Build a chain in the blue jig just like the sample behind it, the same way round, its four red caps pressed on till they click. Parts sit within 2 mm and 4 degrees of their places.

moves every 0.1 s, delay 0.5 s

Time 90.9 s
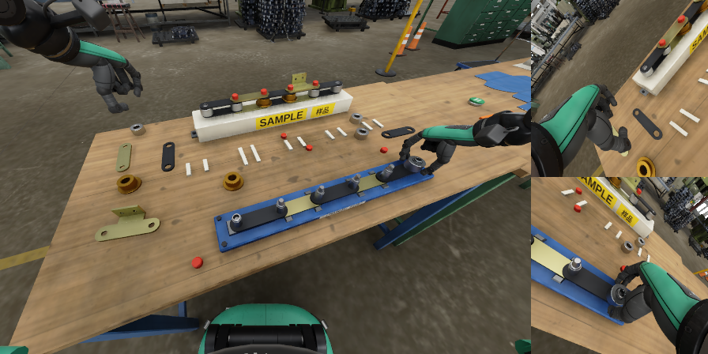C550 R602588335499600497465502594048t515515624i524577625m506578625r490542558l478541552e628532232 L424553346499600500500500400029t516484607i516423607m506457574r490460566l479461560e377526254 E500540

hold
Rl500500501
Rr500500501
hold
R500495500l501500501
R500488500
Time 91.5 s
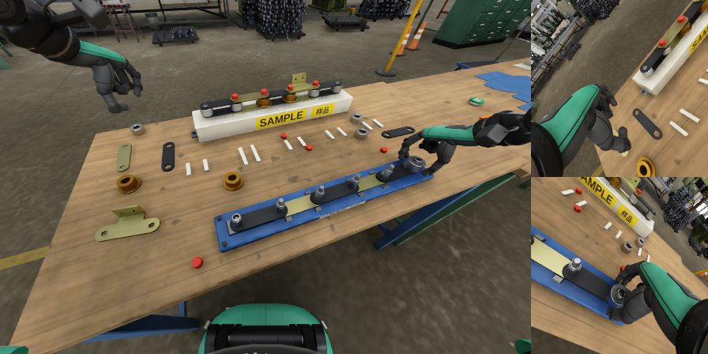C550 R602588335499600497465502594053t515513624i524580625m506580625r490540565l478540558e628532232 L424553346499600500500500400029t516484607i516423607m506457574r490460566l479461560e377526254 E500540

R498479500
R496472499
R487471499
R475478498
R462488497
R454495496501500500500
R449499496
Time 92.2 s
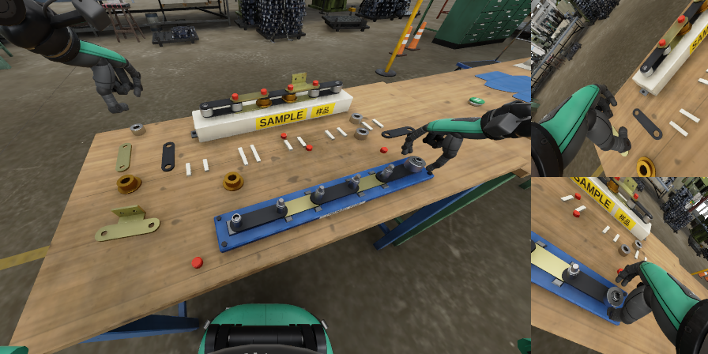C550 R602581335499600497466502594053t515513624i524580625m506580625r490540566l479540560e628531232 L424553346499600500500500400029t516484607i516423607m506457574r490460566l479461560e377526254 E500540

R447499496
R447499496
R447500496e491522528
R447500496501500500500
R447499496
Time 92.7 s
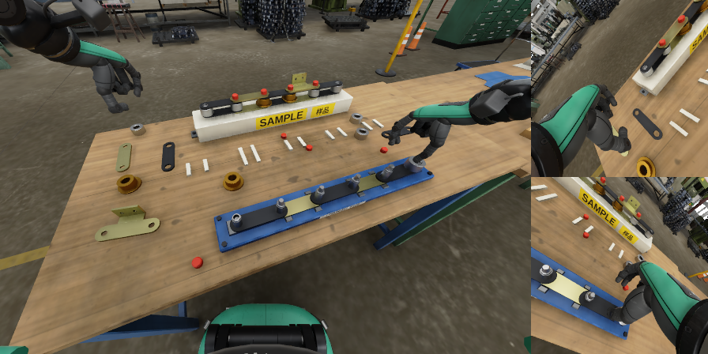C550 R584574334499600498466502594053t515513624i524580625m506580625r490540566l479540560e628534235 L424553346499600500500500400029t516484607i516423607m506457574r490460566l479461560e377526254 E500540

R447500495
R447500496
R447500496
R447499496501500499500
R447499496
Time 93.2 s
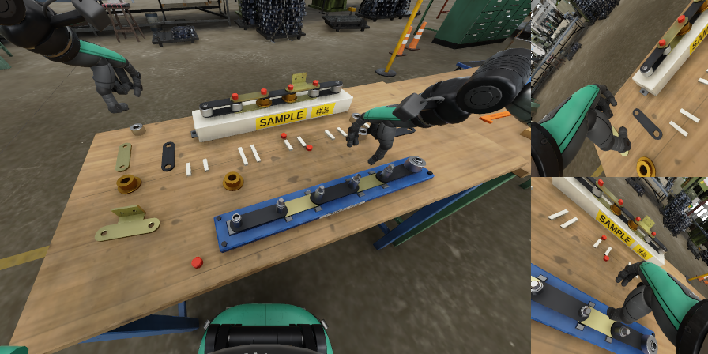C550 R556574332499600499466501594053t515513624i524580625m506580625r490540566l479540560e623545249 L424552346499600500500500400029t516484607i516423607m506457574r490460566l479461560e377526254 E500540

R448500496
R448500496
R447500495e459502529
R447500496e458500527
R447500496e456499524
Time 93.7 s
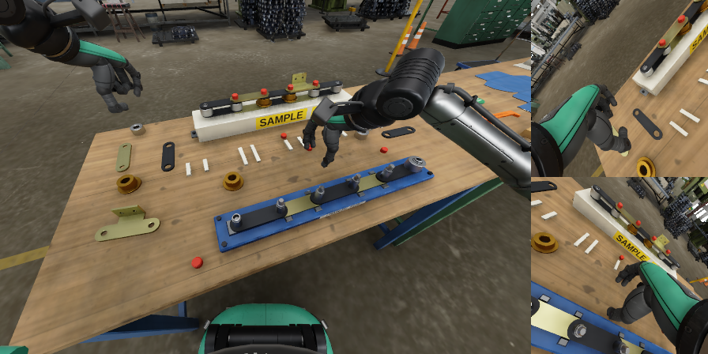C550 R528574330500600500466501594053t515513624i524580625m506580625r490540566l479540560e609556269 L424552346499600500500500400029t516484607i516423607m506457574r490460566l479461560e377526254 E500540

R449503496
R451507496
R459515496501500500500
R470521497
R483523498
